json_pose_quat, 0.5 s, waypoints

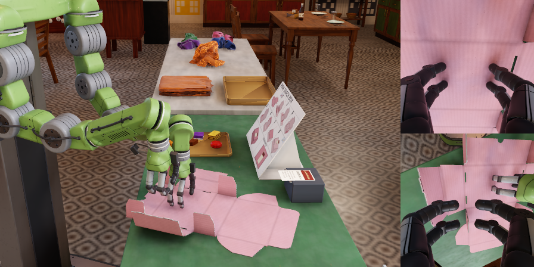R 529 -135 154, 0 21 -98, 1 98 21, 23, tips 19 -19 130, 18 20 131, -18 20 131, -18 -20 130. L 510 42 17, 1 0 -100, 0 100 0, 72, tips 19 44 147, 18 -44 146, -18 -44 146, -18 44 147. Base. Camera 999 -1158 797, -31 87 -39, 94 34 1
{"right": {"position": [0.529, -0.135, 0.154], "rotation": [0.000, -0.004, -0.994, -0.105], "gripper": 0.023, "thumb": [0.019, -0.019, 0.130], "index": [0.018, 0.020, 0.131], "middle": [-0.018, 0.020, 0.131], "ring": [-0.018, -0.020, 0.130]}, "left": {"position": [0.510, 0.042, 0.017], "rotation": [0.004, 0.000, 1.000, 0.000], "gripper": 0.072, "thumb": [0.019, 0.044, 0.147], "index": [0.018, -0.044, 0.146], "middle": [-0.018, -0.044, 0.146], "ring": [-0.018, 0.044, 0.147]}, "base": [0.000, 0.000, 0.000]}

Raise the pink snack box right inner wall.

{"right": {"position": [0.526, -0.098, 0.147], "rotation": [0.001, -0.004, -0.998, -0.070], "gripper": 0.043, "thumb": [0.019, -0.032, 0.132], "index": [0.018, 0.032, 0.132], "middle": [-0.018, 0.031, 0.132], "ring": [-0.018, -0.032, 0.133]}, "left": {"position": [0.515, 0.061, 0.037], "rotation": [-0.001, 0.001, 1.000, 0.002], "gripper": 0.054, "thumb": [0.019, 0.034, 0.134], "index": [0.018, -0.033, 0.133], "middle": [-0.018, -0.033, 0.133], "ring": [-0.018, 0.034, 0.133]}}
